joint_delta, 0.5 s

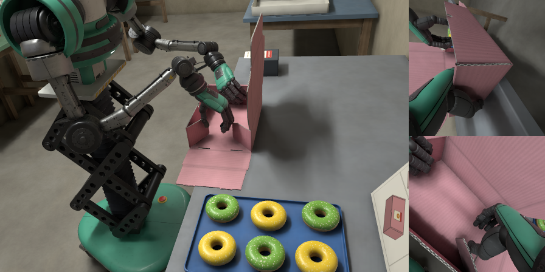R joints 12 13 -26 117 5 -92 22, 425 -92 854, -16 -2 -99, 98 13 -16, 34, tips 15 25 123, 20 73 125, 4 75 125, -12 76 121, -28 78 110. L joints 6 35 -23 110 51 -49 -78, 474 129 821, 63 4 -77, -3 100 3, 6, tips 14 -38 123, 21 -58 124, 4 -60 124, -13 -61 121, -27 -59 109. Torso joints 294. Base. Camera 625 -989 1442, -21 80 -56, 98 19 -10

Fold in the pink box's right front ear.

R510499480532492443542509t501492502i500504500m500502501r499501500l500501499 L492500497486507525475494t502492497i500504499m500501500r500500500l500500500 B500500500
